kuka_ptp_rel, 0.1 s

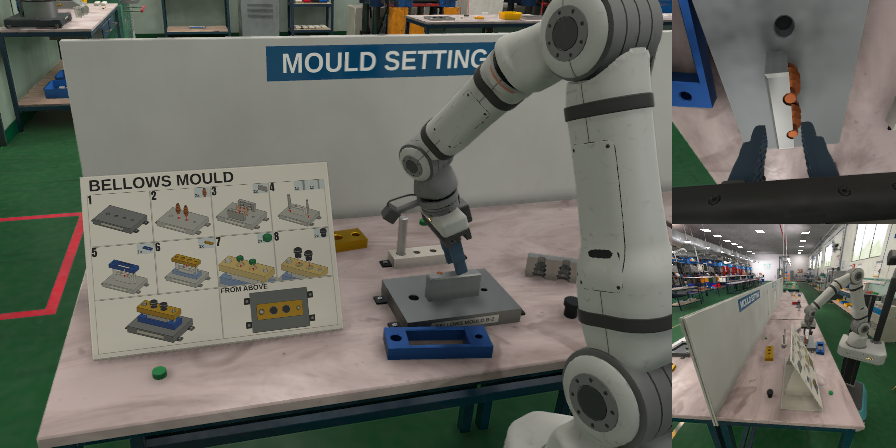R joints 51 15 119 -25 53 119, 266 -372 103, -30 -16 -94, 45 -90 1, 32. Torso joints 436. Base. Camera 279 595 622, 19 -88 -43, -97 -22 2

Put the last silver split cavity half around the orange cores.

PTP_REL {A1 2.40, A2 -0.55, A3 0.12, A4 -0.66, A5 -1.27, A6 -4.50}
GRIP(71.9)
